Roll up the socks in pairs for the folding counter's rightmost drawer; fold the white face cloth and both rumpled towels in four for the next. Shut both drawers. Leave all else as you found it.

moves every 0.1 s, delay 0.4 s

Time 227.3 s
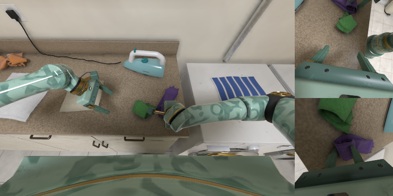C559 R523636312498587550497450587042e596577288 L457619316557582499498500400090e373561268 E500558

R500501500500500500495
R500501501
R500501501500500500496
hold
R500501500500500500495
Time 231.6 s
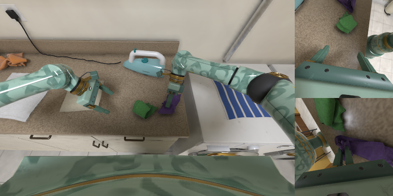C559 R526632319477578441528563573008e584569299 L457619316557582499498500400090e373561269 E500558

R501503500497501501500
hold
hold
hold
hold
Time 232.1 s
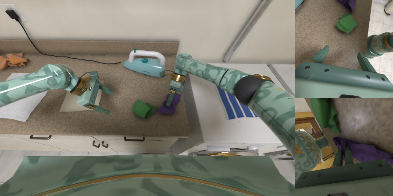C559 R527635321470568433527573562008e578572300 L457619316557582499498500400090e373561269 E500558

hold
R499500499500501500500
R499500498501502500500
R498499497501502499500
R499499497500502499500
R499499498
hold
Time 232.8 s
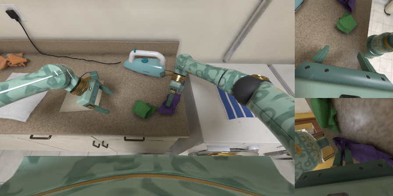C559 R527635321469568433528573562008e579572299 L457619316557582499498500400090e373561268 E500558

hold
R500500499
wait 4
R500500500503500499505
R500501500505501498510
R501501500506501498500
R501501500506500498496
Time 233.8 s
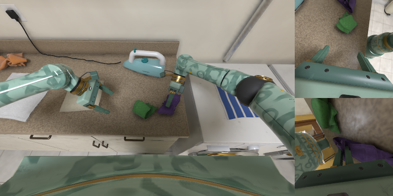C559 R527635320469568434530573561008e580572299 L457619316557582499498500400090e373561269 E500558

R501500501506500497500
R501500501506500497505
R501501501507500497500
R501501502508500496505
R501500502509500496500
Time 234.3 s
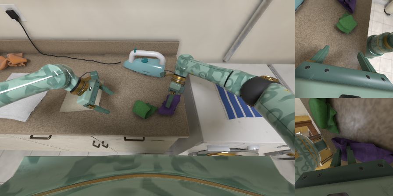C559 R527636320471575441532566568014e584571298 L457619316557582499498500400090e373561269 E500558

R501500502509500496504
R501501502509500496500
R502501502509500495504
R501500502510500495500
R501500502509500496500
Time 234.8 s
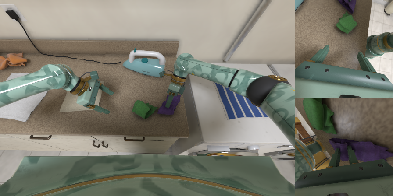C559 R527636321476584452536554576028e588570297 L457619316557582499498500400090e373561269 E500558

R501500501506500498500
hold
hold
hold
R500497500
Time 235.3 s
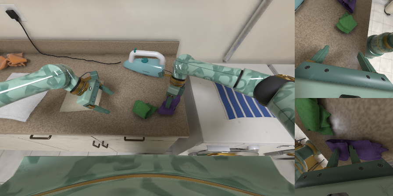C559 R528636322483593466540538583032e591568296 L457619316557582499498500400090e373561269 E500558

R501495501500500499500
R502491502
R502489503501500499500
R502488503502500499500
R501488502504499498505
